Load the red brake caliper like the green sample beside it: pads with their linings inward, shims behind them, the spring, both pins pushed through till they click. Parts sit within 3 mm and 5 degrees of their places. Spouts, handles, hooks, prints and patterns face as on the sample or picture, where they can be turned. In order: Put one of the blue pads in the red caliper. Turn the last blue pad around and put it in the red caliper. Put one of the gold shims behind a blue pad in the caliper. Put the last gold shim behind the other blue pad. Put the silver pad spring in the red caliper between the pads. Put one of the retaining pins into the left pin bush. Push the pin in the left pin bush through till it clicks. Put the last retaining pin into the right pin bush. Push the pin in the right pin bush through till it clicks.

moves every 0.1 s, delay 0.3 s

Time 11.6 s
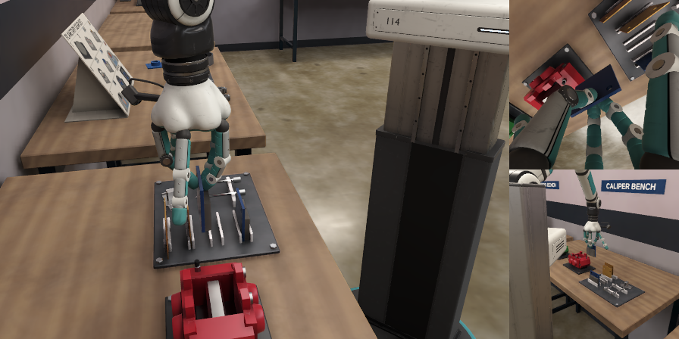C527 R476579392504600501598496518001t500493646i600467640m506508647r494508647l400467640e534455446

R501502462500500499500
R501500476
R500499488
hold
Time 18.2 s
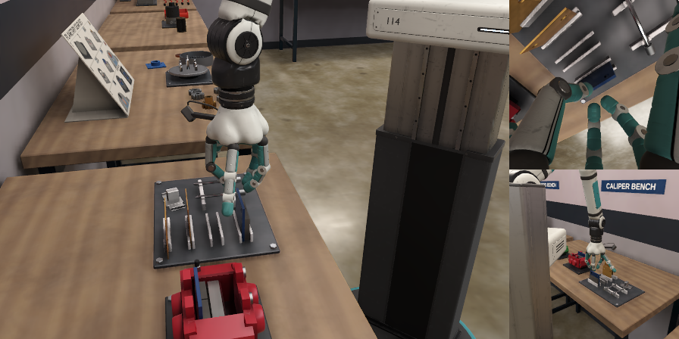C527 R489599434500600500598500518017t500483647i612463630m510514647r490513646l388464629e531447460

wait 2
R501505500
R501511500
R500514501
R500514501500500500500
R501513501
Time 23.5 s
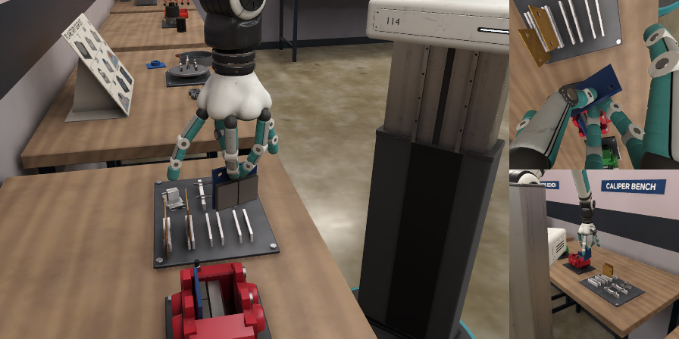C527 R488579406498600499541500409001t500493646i589471645m506508647r494507647l411471645e542442452

R500499475498538500500
R500499474498537500500
R500500475498537500500
R500500475498538501500
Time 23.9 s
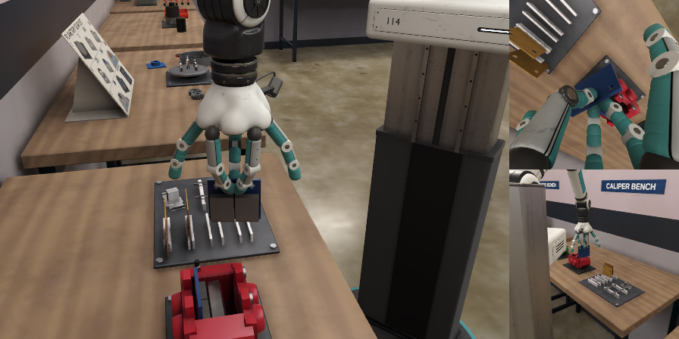C527 R488579395496600499486499401001t500493646i589471645m506508647r494507647l411471645e542446447

R500500475497538501500
R500501475497537501500
R499501475497537500500
R500501478498534500500
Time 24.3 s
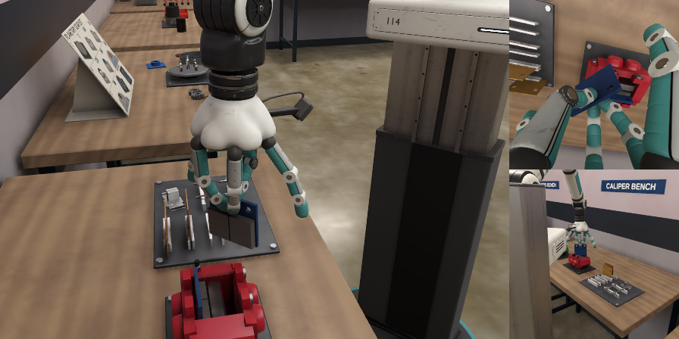C527 R488580383495600499436497423001t500493646i589471645m506508647r494507647l411471645e542451441

R500500481498529500500
R500499487498521501500m489484488r514480483
R500499493499514501500
R500498497
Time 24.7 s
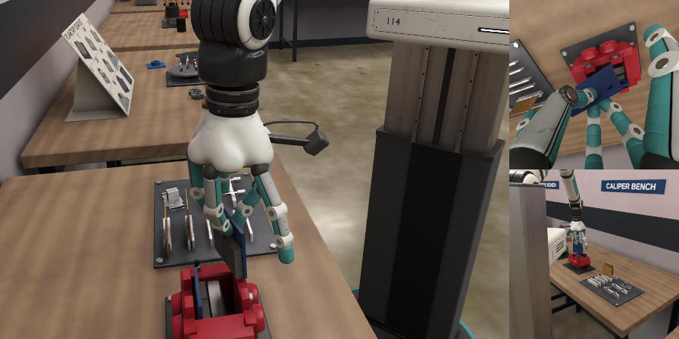C527 R488581372495600499407495465001t500493646i589471645m506508647r494507647l411471645e543457436

R500498500499502500500
hold
hold
hold
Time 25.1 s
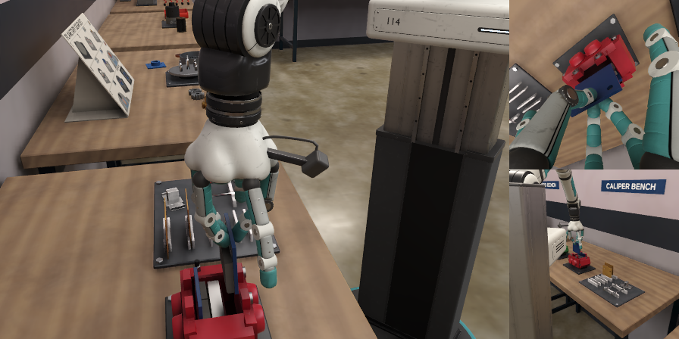C527 R488582369494600499402493482001t500493646i589471645m506508648r494507647l411471645e543459435

hold
R500499502
hold
Rt501522483m489485488
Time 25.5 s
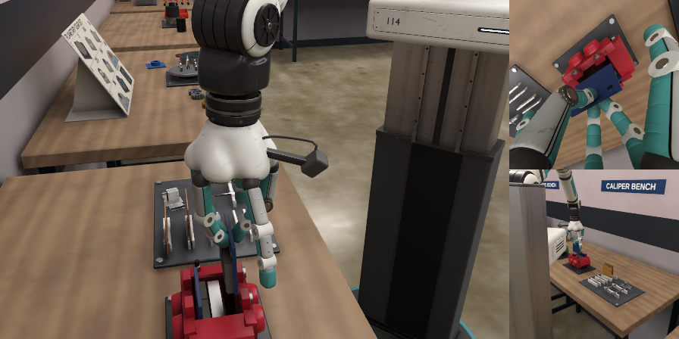C527 R488581369494600498402493482001t500493646i589471645m506508648r494507647l411471645e543458435

R500498502
hold
R500499502
R501502501501500500500
